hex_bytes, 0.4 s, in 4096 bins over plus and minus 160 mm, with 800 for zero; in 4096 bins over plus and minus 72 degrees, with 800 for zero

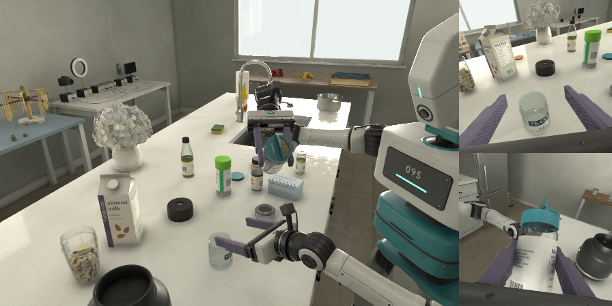R 112 342 710, 1 42 -91, -100 0 -1, 63. L 9 545 689, -65 33 68, 72 0 69, 106. Base. Camera 686, -1 41 91, 100 1 0

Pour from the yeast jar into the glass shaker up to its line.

7ED7F880080E8027FA967AE98BA58A6F785085993C800800800
